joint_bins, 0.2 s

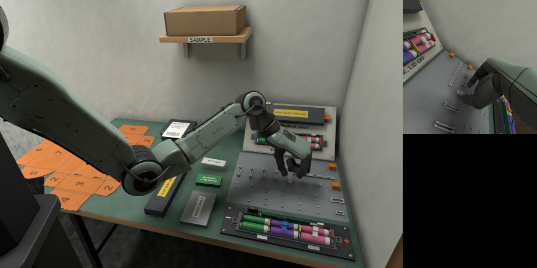R joints 66 24 86 -30 -83 47, 258 -618 47, -3 -5 -100, -44 -90 6, 12, tips 20 35 148, 21 78 150, 8 53 90, -13 48 80. Torso joints 628. Base. Camera -344 -315 578, 86 -4 -51, -9 -99 -6

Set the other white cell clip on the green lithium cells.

128 128 126 128 130 129 26 128 128 128 128 128 128 128 128 128 128 128 128 128 128 128 128
